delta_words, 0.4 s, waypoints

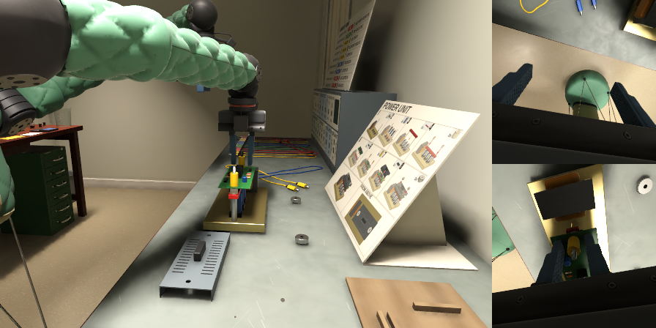R -8 185 791, 0 100 0, 100 0 -8, 30. L -129 16 1026, 0 100 1, -4 1 -100, 110. Camera 1107, 0 24 97, 100 -1 0

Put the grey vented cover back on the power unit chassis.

R left 1 up 40 near 4 L right 0 tipaway 0
